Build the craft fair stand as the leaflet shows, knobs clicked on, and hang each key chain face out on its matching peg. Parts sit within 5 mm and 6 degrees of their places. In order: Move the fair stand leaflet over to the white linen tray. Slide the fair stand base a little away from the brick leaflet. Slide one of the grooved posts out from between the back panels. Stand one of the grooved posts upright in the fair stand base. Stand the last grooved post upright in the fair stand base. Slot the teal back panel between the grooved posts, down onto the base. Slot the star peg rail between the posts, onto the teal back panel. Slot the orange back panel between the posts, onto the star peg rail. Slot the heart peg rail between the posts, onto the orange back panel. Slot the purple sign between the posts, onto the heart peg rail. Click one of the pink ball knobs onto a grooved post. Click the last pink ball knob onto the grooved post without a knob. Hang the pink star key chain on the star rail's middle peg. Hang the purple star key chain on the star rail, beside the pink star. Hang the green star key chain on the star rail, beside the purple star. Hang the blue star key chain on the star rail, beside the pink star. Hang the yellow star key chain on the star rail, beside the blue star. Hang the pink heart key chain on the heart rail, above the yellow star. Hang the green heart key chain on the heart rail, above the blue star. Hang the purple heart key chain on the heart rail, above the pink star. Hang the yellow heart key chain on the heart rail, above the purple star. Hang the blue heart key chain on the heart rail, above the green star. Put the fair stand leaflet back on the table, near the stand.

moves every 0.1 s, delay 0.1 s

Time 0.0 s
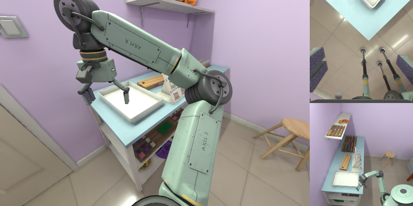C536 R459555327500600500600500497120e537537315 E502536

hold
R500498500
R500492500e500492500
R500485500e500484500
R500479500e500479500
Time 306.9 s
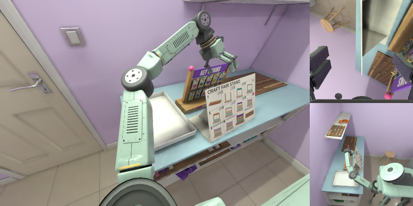C541 R585557375563576483463549579110e486548329 E479542

hold
hold
hold
hold
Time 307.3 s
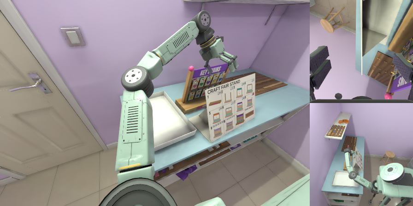C541 R585557375563576483463549579110e486548329 E479542

done
